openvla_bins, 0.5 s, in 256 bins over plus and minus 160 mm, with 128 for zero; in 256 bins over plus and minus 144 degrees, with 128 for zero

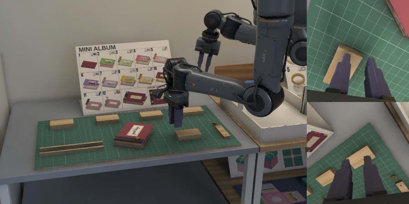R 207 -141 1712, -16 90 41, 96 24 -16, 22. L 81 74 1510, 0 93 37, -48 -32 81, 26. Base. Camera 702, -1 -93 -37

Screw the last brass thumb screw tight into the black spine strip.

128 128 128 128 128 128 59 197 112 167 128 81 109 70 128 128 128
